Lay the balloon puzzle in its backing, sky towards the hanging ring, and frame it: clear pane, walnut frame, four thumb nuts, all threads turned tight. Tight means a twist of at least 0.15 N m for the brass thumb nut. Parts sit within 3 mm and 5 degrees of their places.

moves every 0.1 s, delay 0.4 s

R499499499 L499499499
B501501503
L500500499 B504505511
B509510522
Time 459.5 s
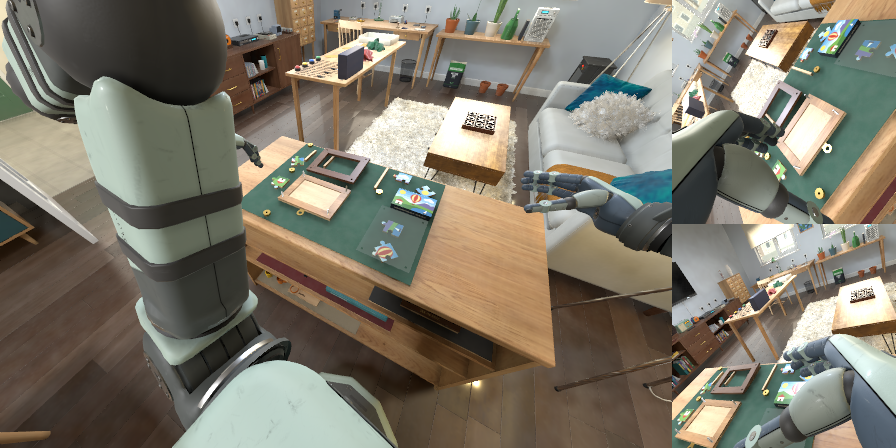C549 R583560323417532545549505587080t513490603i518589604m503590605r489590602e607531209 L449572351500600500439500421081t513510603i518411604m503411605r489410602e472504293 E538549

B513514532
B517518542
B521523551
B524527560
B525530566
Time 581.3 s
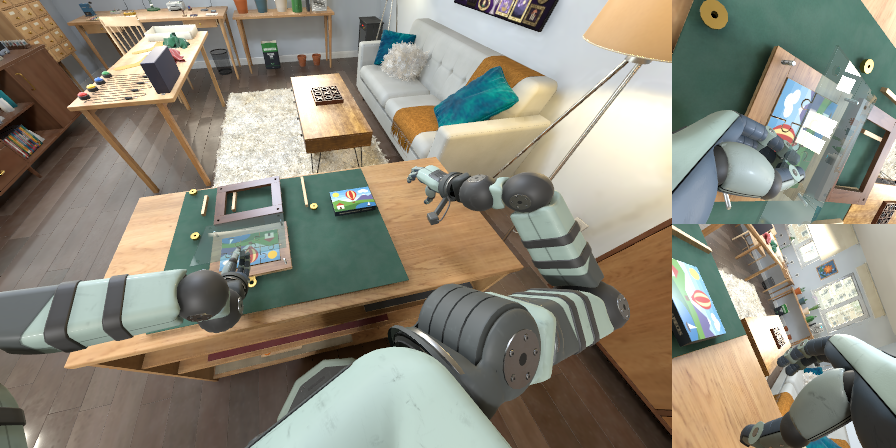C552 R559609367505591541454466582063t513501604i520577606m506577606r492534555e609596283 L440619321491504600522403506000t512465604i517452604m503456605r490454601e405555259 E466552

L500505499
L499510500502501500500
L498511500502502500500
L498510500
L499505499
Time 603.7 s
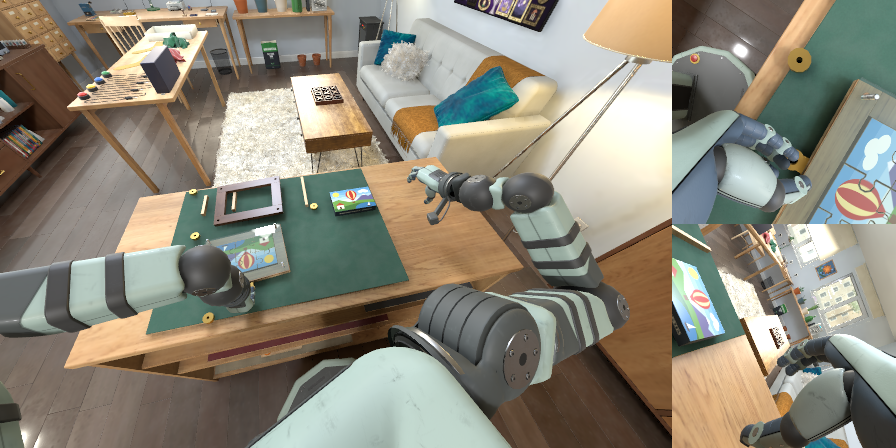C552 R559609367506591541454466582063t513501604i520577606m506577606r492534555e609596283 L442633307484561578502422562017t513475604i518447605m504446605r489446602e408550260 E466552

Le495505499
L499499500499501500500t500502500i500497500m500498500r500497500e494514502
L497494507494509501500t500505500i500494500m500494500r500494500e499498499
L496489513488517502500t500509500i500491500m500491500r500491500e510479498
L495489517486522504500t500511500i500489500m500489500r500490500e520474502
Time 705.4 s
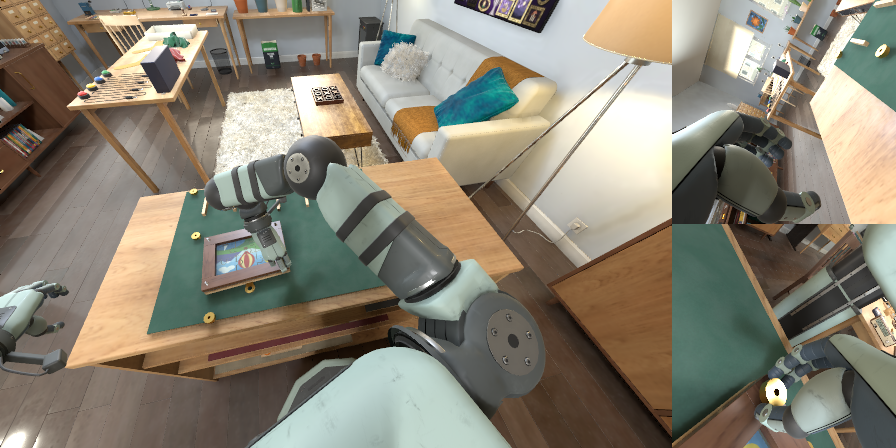C552 R464633325500600500553500415025t512520604i521558606m505558605r492534549e494550317 L368608284469591528528537411047t512490604i517431605m503431605r489431602e395530191 E466552

hold
hold
hold
hold
hold
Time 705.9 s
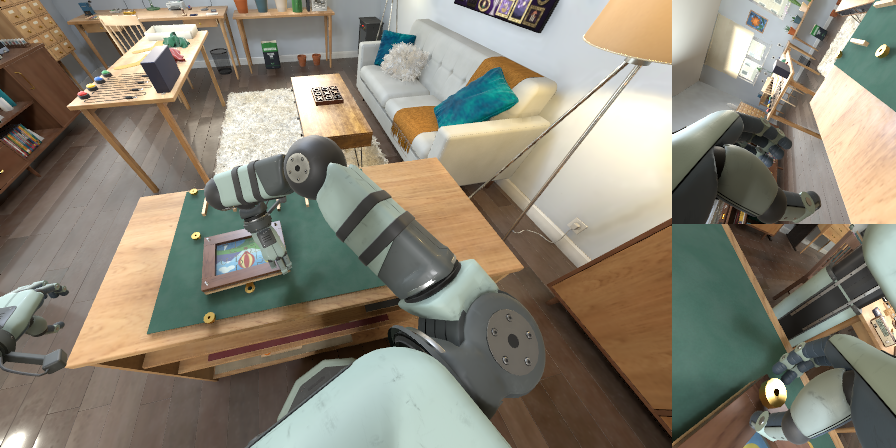C552 R464633325500600500553500415039t512513604i520566606m505565605r492534555e494550317 L368608284469591528528537411047t512490604i517431605m503431605r489431602e395530191 E466552

R502500499
hold
hold
R502495499500478500500
R502491499500456500500
R501490498501453500500
R502494498500472500500
R503498500500491500500
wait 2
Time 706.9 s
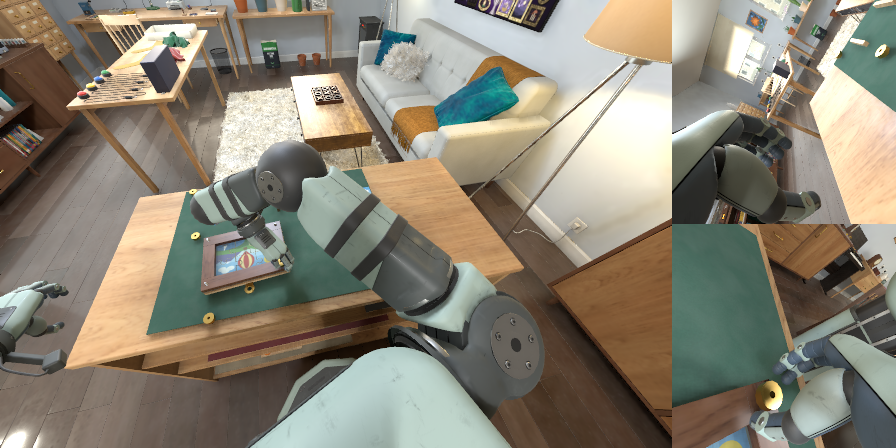C552 R464631324500600500583500444039t512513604i520566606m505565605r492534555e487546307 L368608284469591528528537411047t512490604i517431605m503431605r489431602e395530191 E466552

hold
hold
hold
hold
hold
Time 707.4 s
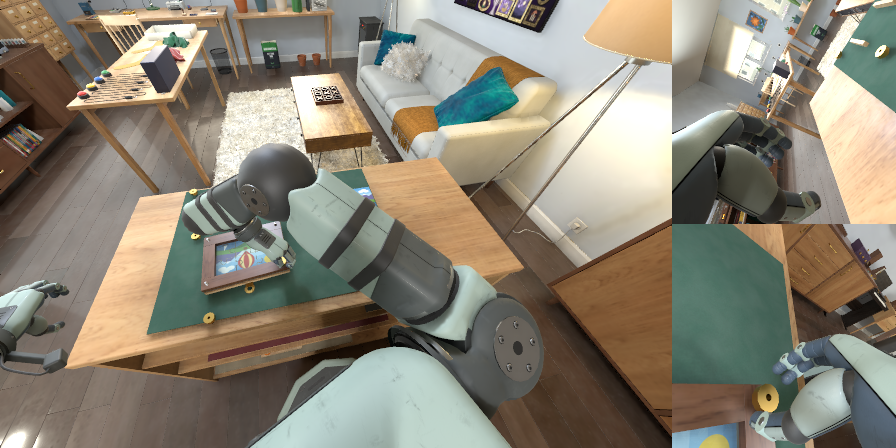C552 R464630324500600500591500458039t512513604i520566606m505565605r492534555e484543301 L368608284469591528528537411047t512490604i517431605m503431605r489431602e395530191 E466552

hold
hold
hold
hold
hold
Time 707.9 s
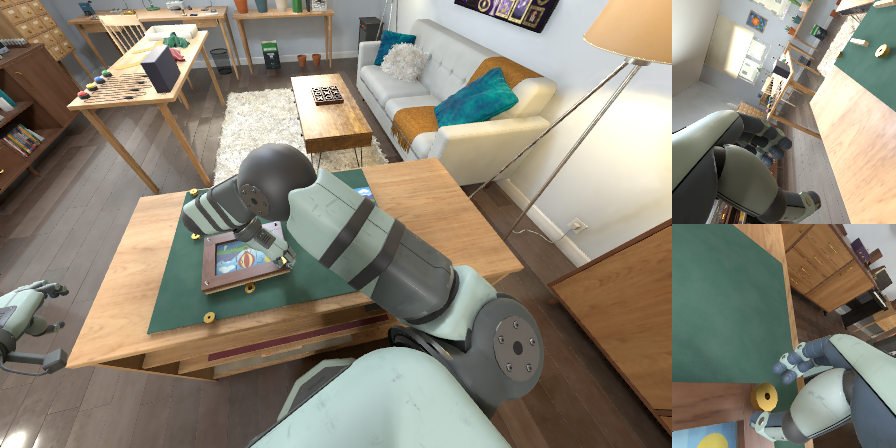C552 R464630324500600500590500457039t512513604i520566606m505565605r492534555e484543301 L368608284469591528528537411047t512490604i517431605m503431605r489431602e395530192 E466552

Re496506499
R504498501
R511497505
R515496509500491500500
R514497508499470500500e499493492
R510498504499452500500e499490490
R505499501500445500500e504485492
R502499500500444500500e508480492
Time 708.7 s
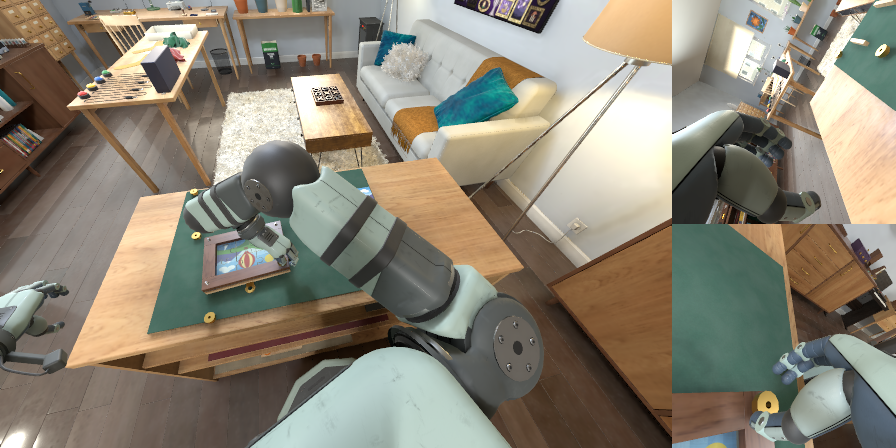C552 R467629326500600500591500459039t512513604i520566606m505565605r492534555e485543303 L368609284469591528528537411047t512490604i517431605m503431605r489431602e395530192 E466552

R500500499500445500500e510480495
R498500497500444500500e514481501
R495500496500445500500e515483504
R493500495500445501500e517482502
R493499494499445501500e519482503
